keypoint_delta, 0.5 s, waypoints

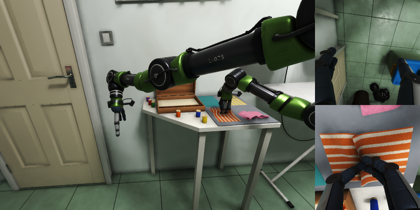R 380 399 806, 0 100 0, 3 0 -100, 0, tips 0 -12 142, 12 -2 144, -12 -2 144. L -205 382 662, 0 100 0, 7 0 -100, 126, tips 0 75 145, 12 -74 147, -12 -74 147. Base. Camera 1200, -1 39 92, 100 4 0

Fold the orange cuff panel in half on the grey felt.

R500457500t500522487i500483490m500482489 L500500500 B500500500
